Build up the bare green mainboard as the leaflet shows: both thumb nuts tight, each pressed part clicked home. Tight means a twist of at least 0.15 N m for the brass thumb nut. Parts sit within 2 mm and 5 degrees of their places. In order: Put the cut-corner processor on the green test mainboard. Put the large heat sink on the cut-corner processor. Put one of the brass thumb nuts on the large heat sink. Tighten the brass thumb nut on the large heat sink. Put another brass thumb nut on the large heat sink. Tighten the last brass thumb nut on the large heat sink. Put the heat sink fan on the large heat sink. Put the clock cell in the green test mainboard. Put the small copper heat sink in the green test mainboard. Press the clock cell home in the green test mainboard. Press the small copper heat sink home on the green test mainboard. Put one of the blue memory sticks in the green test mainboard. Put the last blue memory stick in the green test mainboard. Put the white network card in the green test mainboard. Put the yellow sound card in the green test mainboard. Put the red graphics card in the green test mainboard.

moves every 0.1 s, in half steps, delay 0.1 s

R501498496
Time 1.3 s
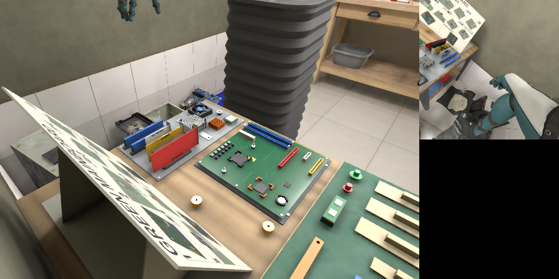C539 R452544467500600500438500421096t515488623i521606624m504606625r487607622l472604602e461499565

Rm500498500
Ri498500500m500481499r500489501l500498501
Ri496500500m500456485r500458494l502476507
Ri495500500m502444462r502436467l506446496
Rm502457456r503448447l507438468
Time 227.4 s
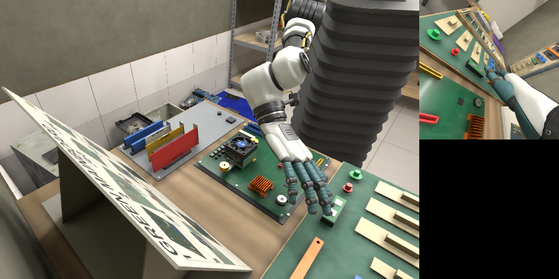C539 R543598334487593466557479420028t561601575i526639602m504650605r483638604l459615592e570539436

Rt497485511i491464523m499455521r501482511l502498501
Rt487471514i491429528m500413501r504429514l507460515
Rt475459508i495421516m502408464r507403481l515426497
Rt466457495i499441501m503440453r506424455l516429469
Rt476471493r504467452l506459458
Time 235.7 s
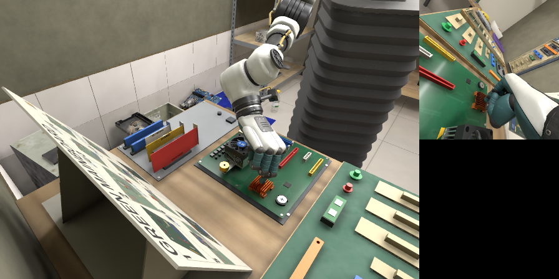C539 R532600343488593466557479421000t521544581i516553626m506543574r490540566l477539560e563541443

R504476499i499500500
Ri501496499
R505492503i501496499
Ri501496499
hold
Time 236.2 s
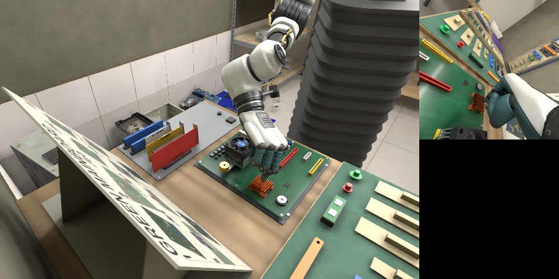C539 R533597343487593466557479421000t521544581i517549625m506543574r490540566l477539560e563542444

hold
hold
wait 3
R502482502
R502468500
R502450500
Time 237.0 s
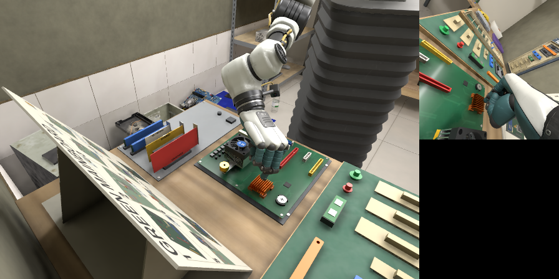C539 R533594342487593466557479421000t521544581i517548625m506543574r490540566l477539560e563542445

R502444502
R502446502
R502456502
R502474502
R502486502
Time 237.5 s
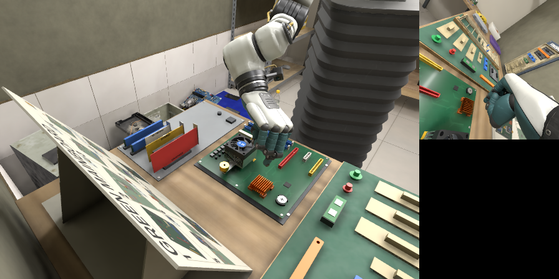C539 R533585343487593466557479421000t521544581i517548625m506543574r490540566l477539560e561542446

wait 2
Rt500500502i499503501m500500501
Rt499498518i499517504m499501512
Rt496481538i501535504m499511532l501500500
Rt495458541i504548500m499540547
Rt495447525i507541497m501559538
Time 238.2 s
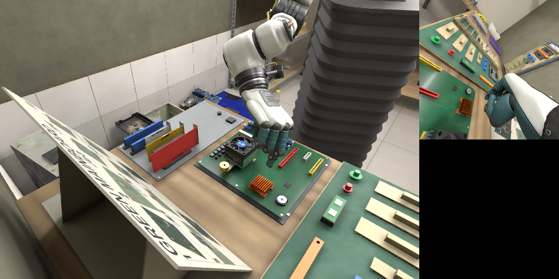C539 R533585343487593466557479421022t518529617i518579629m505553607r490540566l478539560e561542446

Rt498462507i505527495m501547518l501500500
Rt499479498i504512497m501530503
hold
hold
hold
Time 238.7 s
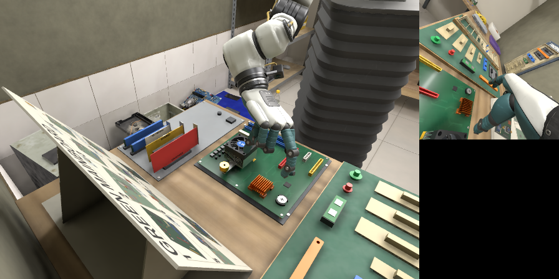C539 R533585343487593466557479421096t515488623i524606624m506606626r490540566l479539560e561542446

R503486504500498500500t500511501i500486501m500488499
R503476506500496500500t500516501i500485501
R499470510498492500500t500515501i500487501m500489500
R498472516498488502500t500512500i500489500m500488500
R496478517498488502500t500514500i500488500m500488500
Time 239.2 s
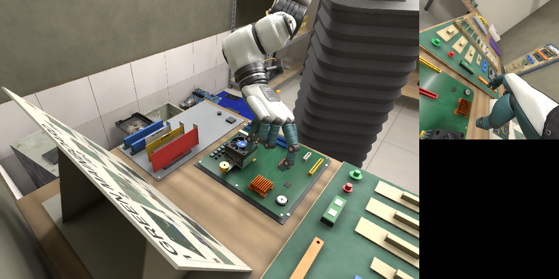C539 R533581344489593465561478424071t515505624i524589626m506592625r490540566l479539560e559542448

R500486514498490500500t500514500m500488500
R501494508498494500500t500512500i500489500m500488500
Rt500510500i500488500m500488500
R502496502t500509500i500488500m500488500
Rt500509500i500487500m500488500
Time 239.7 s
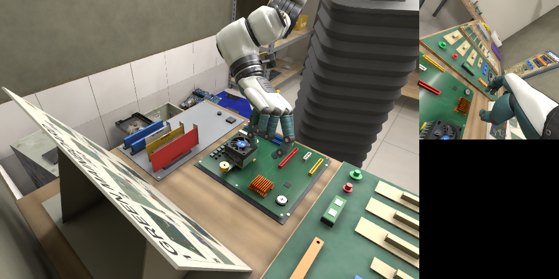C539 R532579346490592463564478427034t515522625i524570626m506572625r490540566l479539560e557541449

Rt500510500i500494500m500489500
Rt500503500i500494500m500495500
Rt500504500m500496500
Rt500505498i499495499m500497499r500500499l500500499
Rt500503500i500499500m500498500r500501500 B500498500
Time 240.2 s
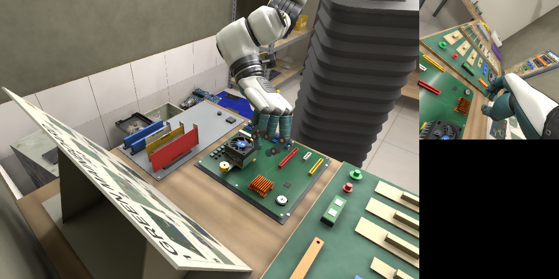C539 R532579346490592463564478427015t515531624i524561626m506562625r490540566l479539560e557541449

B499494499
B498487497
Ri500501500 B497479495
Rr500499500 B496472494
B494466493
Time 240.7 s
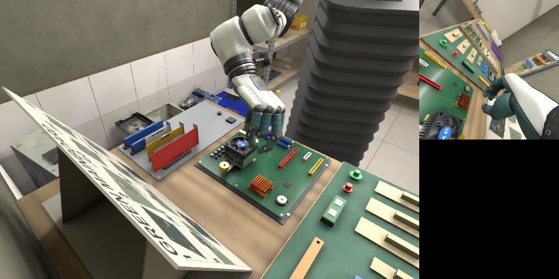C539 R524579349489592464564478426014t515532625i524561626m506561625r490541566l478539559e549541453

B493461492
B493457491
B493454490
B492452490
B492450490
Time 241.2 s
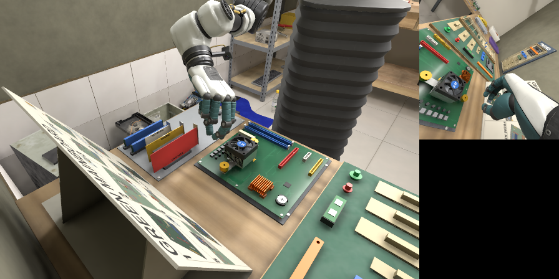C539 R501579361488592464561478424014t515532625i524561626m506561625r490540566l478539559e528541464

B492450490
B492453489
B492455490
B493459491
B494463493
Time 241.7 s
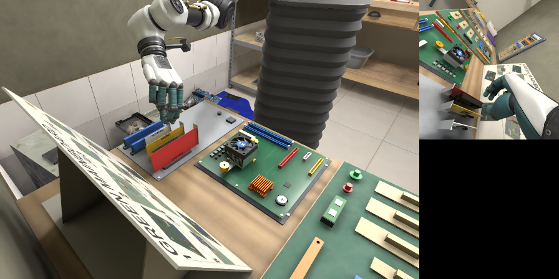C539 R474579375487592464559478422014t515532625i524561626m506561625r490540566l478539559e505541478

B495469493
B496475495
B497482496
B499489498
hold
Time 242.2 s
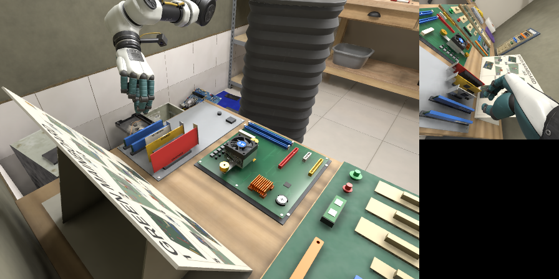C539 R459579384487592464557478421014t515532625i524561626m506561625r490540566l478539559e494541484

hold
hold
hold
hold
hold
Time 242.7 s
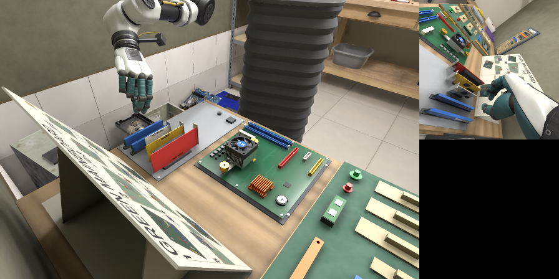C539 R459579384486593465557478421014t515532625i524561626m506561625r490540566l478539559e494541484

hold
hold
hold
R503496506498494500500
R500500514498488502500
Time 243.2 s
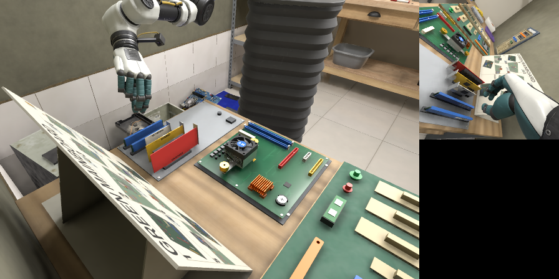C539 R459579384487592464558478421014t515532625i524561626m506561625r490540566l478539559e494541484

R498512525496480503500
R500526528497476505500
R500542530495472505500
R502550528495472505500
R502554524495478505500
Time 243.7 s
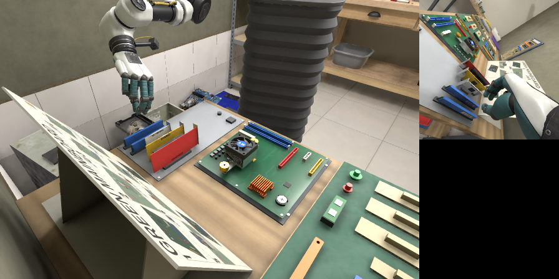C539 R459586389491591460571478433014t515532625i524561626m506561625r490540566l478539559e490540487

R501548518496484503500
R502540512
R503526506500496500500
R504512501
hold
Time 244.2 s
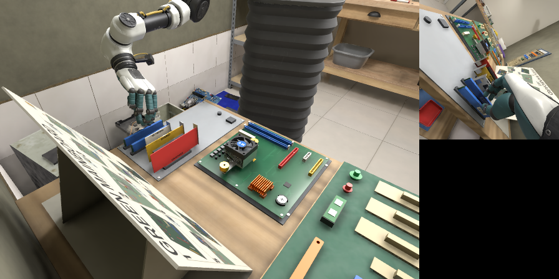C539 R458596392493590457577477441014t515532625i524561626m506561625r490540566l478539559e490538484

hold
R502496502
hold
R502500502
R502506502
R500512502
R500518502
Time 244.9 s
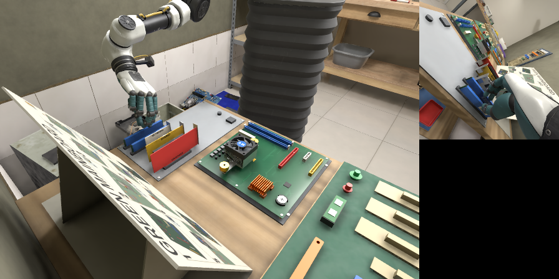C539 R458598392493590457577477441014t515532625i524561626m506561625r490540566l478539559e490538483

R500520502
R502518502498498502500
R502514502
R504508501
R502504502
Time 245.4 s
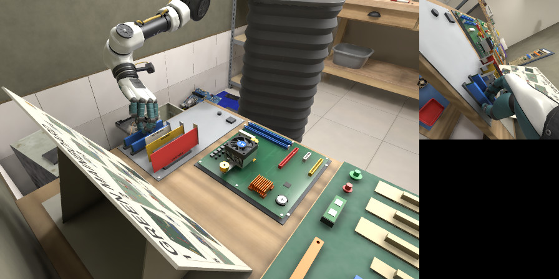C539 R458603392493590456578478442014t515532625i524561626m506561625r490540566l478539559e491537480

hold
hold
hold
R504496501t500506500i500494500m500495500
hold
R506496499t500506500i500494500m500495500
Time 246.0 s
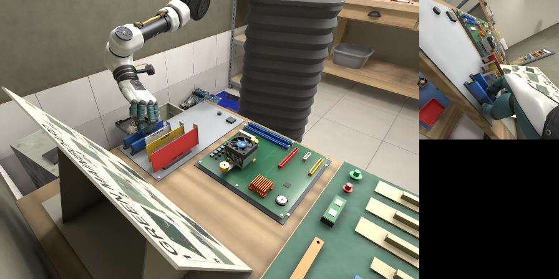C539 R458603392493590456578478442006t515536625i524557626m506558626r490540566l478539559e491536480

Rt500505500i500493500m500495500
Rt500500499i500499500m500497500
Rt502524490i497488494m499490494r500501498l501501499
Rt506544473i494478487m498481487r500500497l501501498
R502496502t510555456i492471480m498475481l501500497
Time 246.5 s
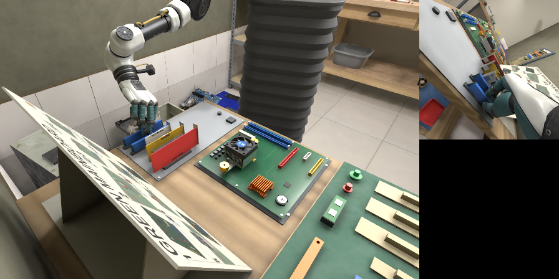C539 R458603392493590456578478441000t515538624i524554626m506554625r490540565l479539558e491536480

Rt510553458i493471482r500500497l501500497
R504486501t510552459r500500497
R504470501t510551460m497474482r500500497l500500498
R502452502502506498500r500500497l500500498
R496436503504516497500
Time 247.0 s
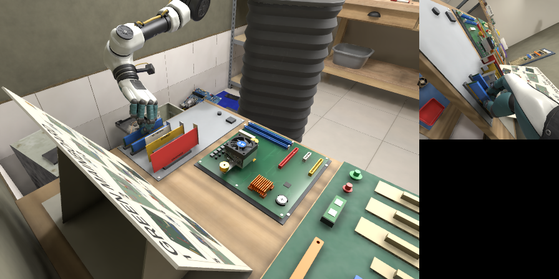C539 R458601391493590456578478442000t516540623i524555625m506554625r490540561l479539555e491538483

R491436505508526497500i493470482r500501497l500501498
R489440506508534497500
R487450506507538495500
R486458504506540497500r499501498l500501499
R484464504506540497500
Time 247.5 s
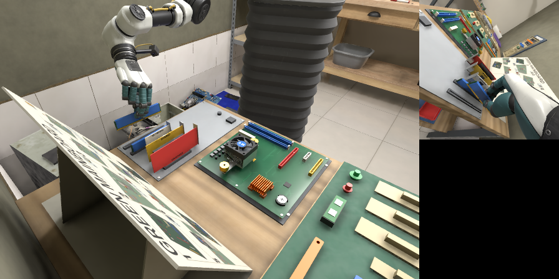C539 R455588393486592464561479423000t516540623i524555625m507554625r490541558l479540552e491543492

R486468504506540499500
R486470504504540499500r500502499l500501499
R486474504504540499500
R487476506504540501500
R486478504502540502500
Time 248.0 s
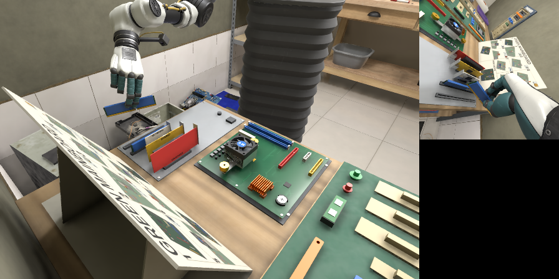C539 R450581394476594475530483406000t516540623i524555625m507554625r490543556l478542551e495546495

R486480504501540504500
R486484504501538504500
R488488504501534504500
R490492503501528504500
R494496503501524504500
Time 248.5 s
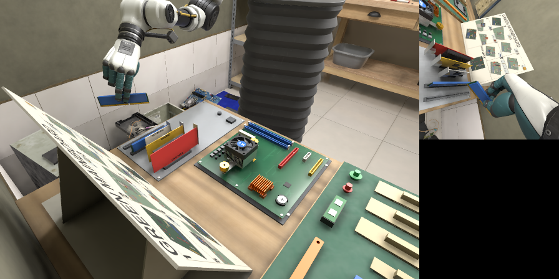C539 R446578395468593484502484401000t516540623i524555625m507554625r490543556l478542551e500549494

R496502503500518502500
R498502502500512502500
hold
hold
hold
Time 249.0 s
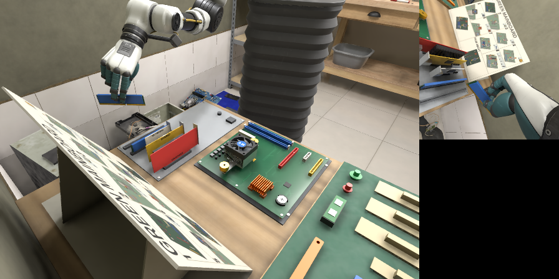C539 R445579396466593487493484402000t516540623i524555625m507554625r490543556l478542551e503550493

hold
B500502500
B500506498
R504496499 B499513496
B498520494
B498527493
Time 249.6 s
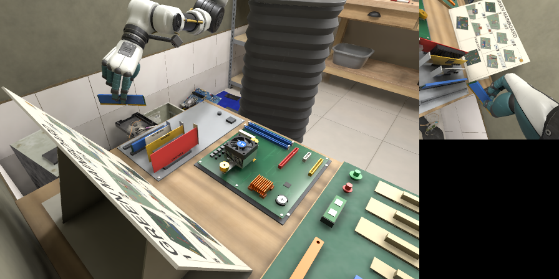C539 R447580396466593487492484402000t516540623i524555625m507554625r490543556l478542551e508550492

B498534491
B497540489
Rt509551461 B496546488
B496551486
B496556485
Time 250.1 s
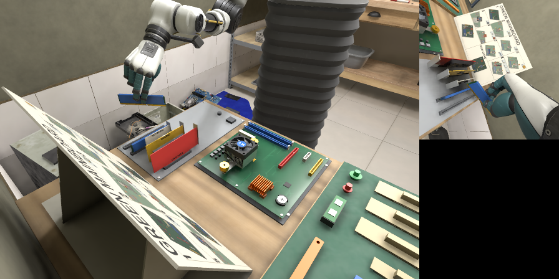C539 R463579396465593489489484402000t516540623i524555625m507554625r490543556l478542551e528550490

B496560484
B496564483
B496567482
B496569481
B496569481
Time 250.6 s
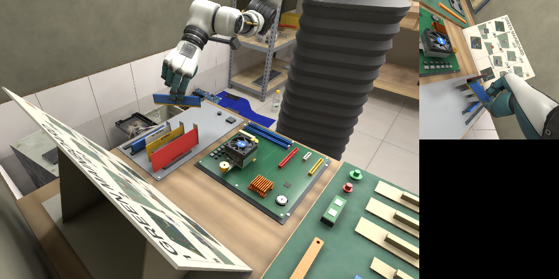C539 R491579394464593491482484403000t515540623i524555625m507554625r490543556l478542551e559550485

B496570481
B496570481
B495569481
B495567482
B496565482
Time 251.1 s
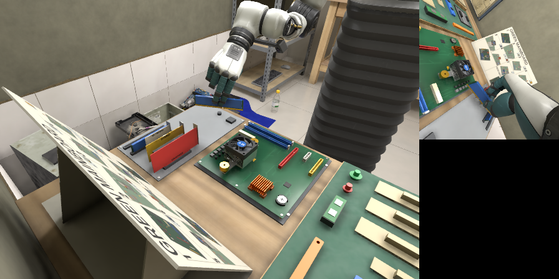C539 R518579392464593494476484404000t515540623i524555625m507554625r490543556l478542551e592550477

B496561483
B496558484
B496553486
B497549487
B497543489
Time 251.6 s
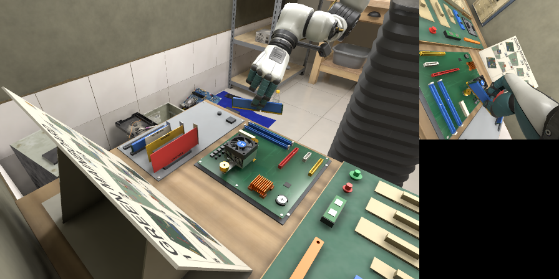C539 R539579388464593495471484406000t515540623i524555625m507554625r490543556l478542551e619550469

B498537490
B498530492
B498524493
B498517495
B499510497
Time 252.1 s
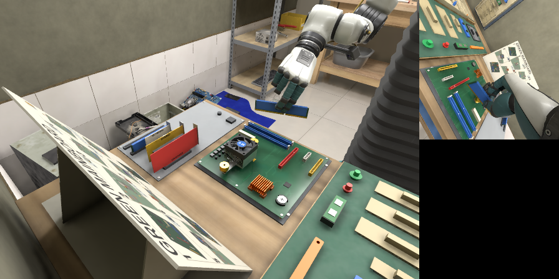C539 R552579385463593497468484407000t515540623i524555625m507554625r490543556l478542551e632550464

hold
hold
hold
hold
hold
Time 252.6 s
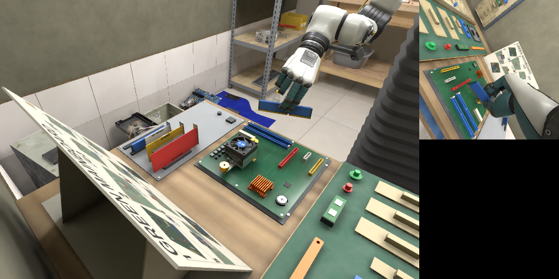C539 R552579385464593497467484407000t515540623i524555625m507554625r490543556l478542551e633550464

R502494500500506502500
R494498503500512502500t509550462
R485512506499522504500
R479526509499528506500
R477542509499532508500
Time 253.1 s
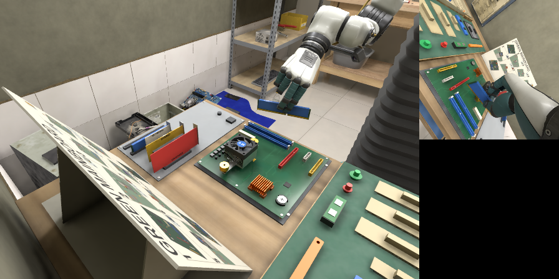C539 R550582386461592501457483412000t516540623i524555625m507554625r490543556l478542551e635550462

R479548507499530508500
R485554506499524508500
R491552505499518506500
R496542503499512504500
R500530502
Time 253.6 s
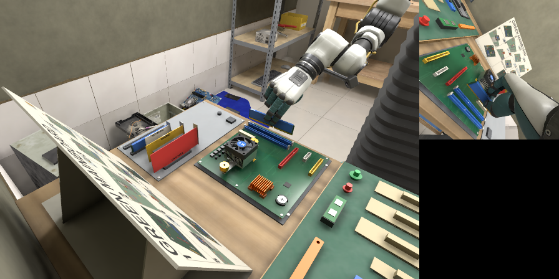C539 R545594388458590508442480421000t516540623i524555625m507554625r490543556l478542551e638551457

R502514500
hold
R502496500
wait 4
R500496502
hold
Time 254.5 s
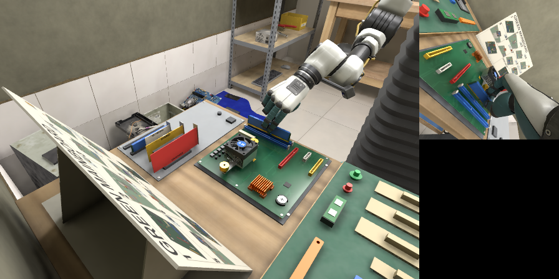C539 R545596388457590508442479422000t516540623i524555625m507554625r490543556l478542551e638550456

hold
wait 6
R502498500507498495500
R500500498513496490500
R500500498511496490500
R500498500
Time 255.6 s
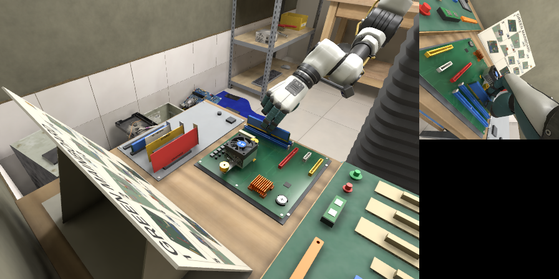C539 R545597388461591512442486420000t516540623i524555625m507554625r490543556l478542551e636549454

hold
hold
hold
hold
Rt508550463i492470481m498474482
hold
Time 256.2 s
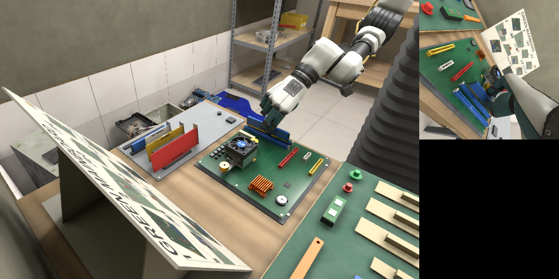C539 R545597388462592512442487419000t516540623i524555625m507554625r490543556l478542551e636549454

hold
hold
R502500500503502504500
R502504502503506508500
R504506499
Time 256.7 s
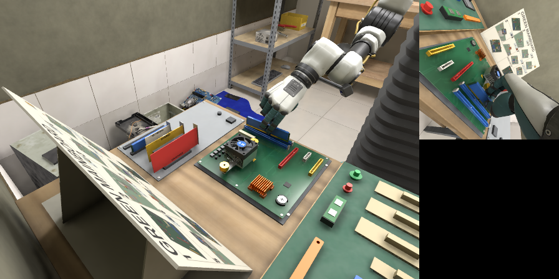C539 R544598388461591514441487420000t515540623i524554625m506554625r490543556l478542551e637549453

R504504499
R502504500
R502504502
R502504502
R504504501
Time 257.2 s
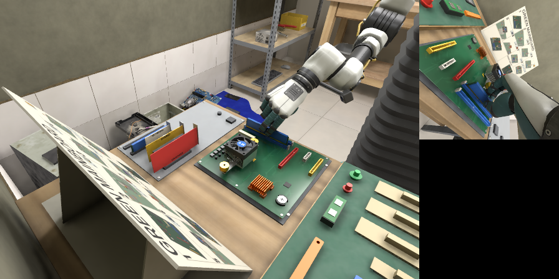C539 R544600388460590515441486421000t515540623i524554625m506554625r490543556l478542551e637549453

hold
R502500500
hold
hold
hold
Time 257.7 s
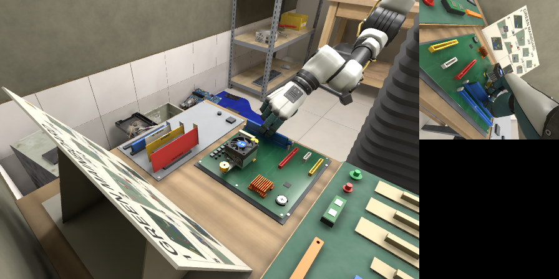C539 R545601388460590515440486421000t515540623i524554625m506554624r490543556l478542551e637549452

R502502502
R502508502
R503514504
R503522504
R501528506502500498500
R501532506
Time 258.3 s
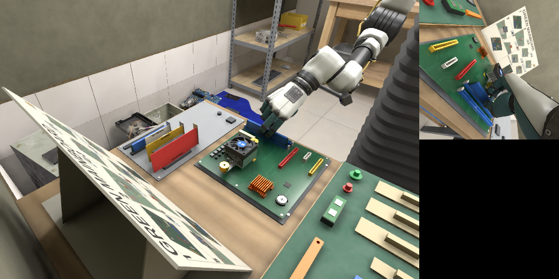C539 R545601388458590514441485421000t515540623i524554625m505554624r490543556l478542551e637548452

R501534506t510552459i492471483m498474482
hold
hold
hold
R501520504
R503510504
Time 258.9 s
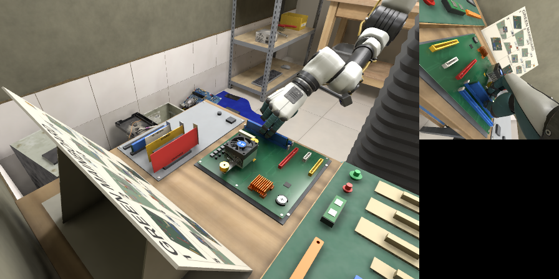C539 R545601388459590514441485421000t515540623i524554625m506554624r490543556l478542551e637548452

R502500502
R502490500
R502490500
hold
hold
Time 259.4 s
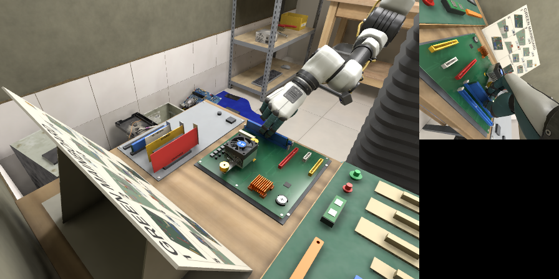C539 R545601388460591515440487421000t516540623i524555626m506554625r490543556l478542551e637549452

Rt506543473i494477488m498480487
Rt501516494i498492497m499492497
R502490500t500499500i500501500m500501500
Rt500497500i500503500m500503500
Rt500496499i500505499m500505499
Rt499495500i500506500m500506500r500498504l501498502
Rt499495500i500504500m500504500r500499503l501497504
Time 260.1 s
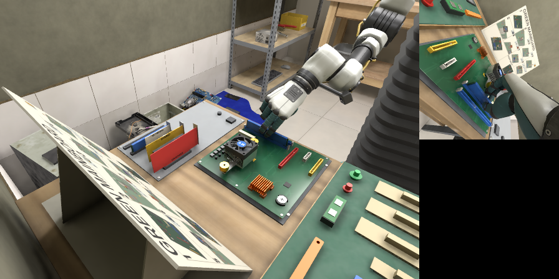C539 R544600388460590515441486421008t516535624i524558625m506558624r490543556l478542551e637549452

Rt499497501m500502501r500498507l500499504
Rr500500504l500499503
Rt500501500r500499503
R502494500r500500502l500500502
R504480499r500500502l500500502
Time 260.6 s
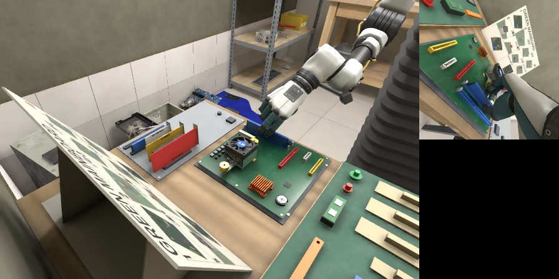C539 R544600388460590515440487421014t515532624i524561625m506561625r490541563l478539556e637549452

R504464501500498500500r500500502
R505456505499490494500r500500502l501500502
R507456507498478488500
R509460507496468484500
R511468506495462482500l500500501
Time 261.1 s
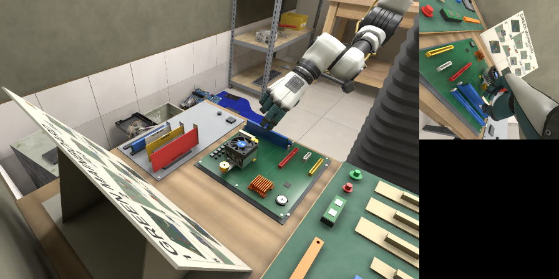C539 R545592389464593509450489414014t515533624i524561625m506561625r490541566l479539559e634549457

R511474506493462483500
R511476506494460485500
R511480508492460485500
R511482508492460487500
R513484508490462487500
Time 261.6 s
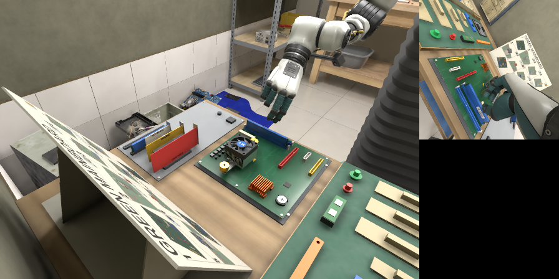C539 R548588390475597494478489403014t515533624i524561625m506561625r490541566l478539559e625545466

R513484506488460490500
R511486506488460490500
R511488508488460490500
R511490506487462492500
R511492506487464494500
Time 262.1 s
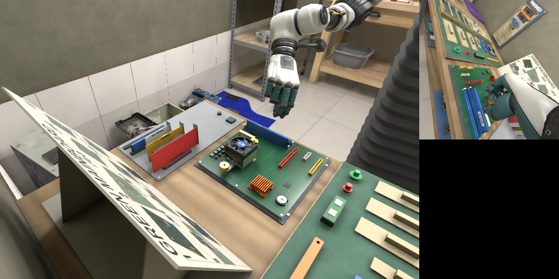C539 R550585391485597481506482402014t515533624i524561625m506561625r490541566l478539559e617539471

R509492505487470496500
R509492505490474498500
R507498505491480497500
R507502503494484499500
hold
